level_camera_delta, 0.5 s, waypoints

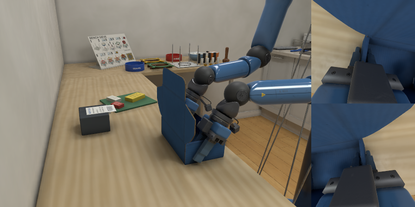R 59 401 818, -54 82 -18, -32 0 95, 19. L 120 407 621, -53 83 -17, -32 0 95, 22. Base. Camera 432, 0 35 94, 100 1 0

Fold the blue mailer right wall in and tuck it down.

R496504500500500501496 L500508500498500501500 B500500500
